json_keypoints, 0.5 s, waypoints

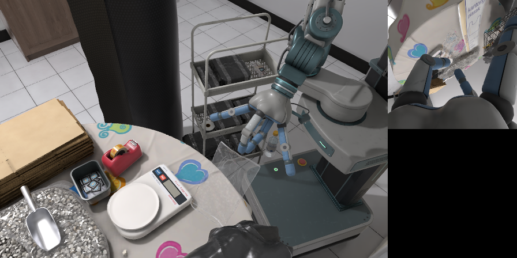R 463 117 212, 61 32 -73, 64 34 69, 20, tips 0 -20 158, 124 0 138, 0 19 158, -124 0 138. Camera 726 522 824, -19 -62 -76, -96 29 -1
{"arm": {"points": [390.0, 78.9, 299.1, 450.2, 110.0, 198.1, 476.0, 123.8, 225.6], "thumb": [0.0, -19.7, 157.6], "index": [123.9, 0.0, 138.3], "middle": [0.0, 19.4, 157.8], "ring": [-123.7, 0.0, 138.4]}}

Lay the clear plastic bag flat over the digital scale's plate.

{"arm": {"points": [413.9, 84.4, 272.7, 475.6, 119.7, 175.3, 490.6, 128.5, 190.7], "thumb": [0.0, -13.2, 154.4], "index": [117.2, 0.0, 143.9], "middle": [0.0, 8.6, 153.2], "ring": [-117.1, 0.0, 144.1]}}
